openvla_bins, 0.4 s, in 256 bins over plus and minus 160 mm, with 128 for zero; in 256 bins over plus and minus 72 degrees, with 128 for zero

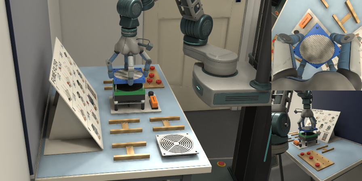R -28 -65 1407, -2 90 44, -99 4 -12, 114, tips 0 -65 157, 67 0 157, 0 68 157, -67 0 157. Base. Camera 696, 1 -90 -44

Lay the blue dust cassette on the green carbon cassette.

128 135 132 128 128 128 158 128 128 128 128 128 128 128 128 128 128 128 128 128 128 128
